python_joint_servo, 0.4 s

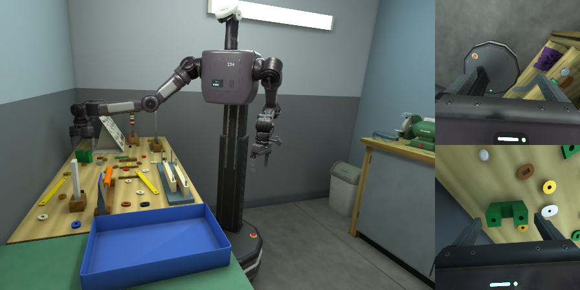R joints 33 32 41 42 19 -87 97, 425 -687 860, 0 0 -100, -24 97 0, 96. L joints -47 -3 2 135 8 -88 58, 222 239 851, 0 0 -100, 93 -36 0, 110. Torso joints 809. Base. Camera 1352 447 1252, -90 -35 -26, -37 93 5
right.servo_j([0.574, 0.565, 0.721, 0.732, 0.327, -1.512, 1.689])
right.gripper.move(0.096)
left.servo_j([-0.826, -0.048, 0.033, 2.362, 0.131, -1.537, 1.015])
left.gripper.move(0.110)
torso.move(0.809)
base.move(0.000, 0.000, 0.000)

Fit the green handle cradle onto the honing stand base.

right.servo_j([0.605, 0.578, 0.729, 0.608, 0.309, -1.409, 1.707])
